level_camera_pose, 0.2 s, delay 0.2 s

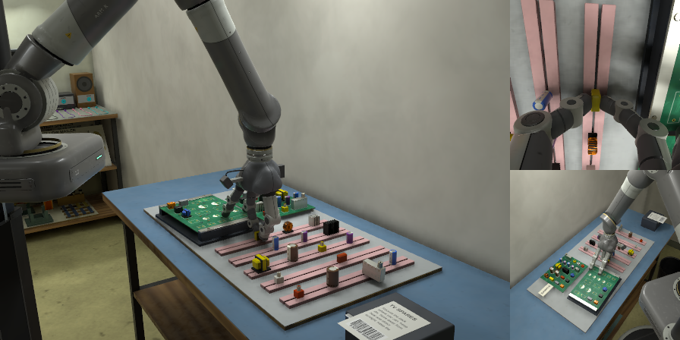R -2 459 1132, -2 100 3, -51 -3 86, 5, tips 0 -15 175, 30 121 160, 0 14 178, -30 121 160. Base. Camera 1301, -1 27 96, 100 3 0
R499615533498600503449497586005t500500500i500500500m500500500r500500500 B500500500

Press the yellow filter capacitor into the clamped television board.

R499614533498600503449497586000t500522489i500488508m500464480r500488508
